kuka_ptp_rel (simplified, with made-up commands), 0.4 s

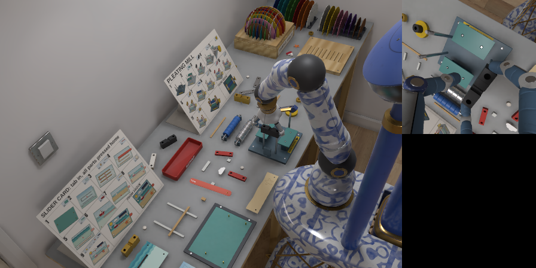R joints -26 17 -50 135 -10 27 -102, 356 -185 154, 0 -33 -94, 1 94 -33, 61, tips 0 -23 142, 43 17 146, -44 18 146. Torso joints 579. Base. Camera -65 815 1290, 42 -54 -73, -84 -53 -9

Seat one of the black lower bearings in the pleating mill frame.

PTP_REL {A1 1.49, A2 1.52, A3 1.45, A4 0.53, A5 1.13, A6 -1.95, A7 -0.57}
GRIP(46.9)
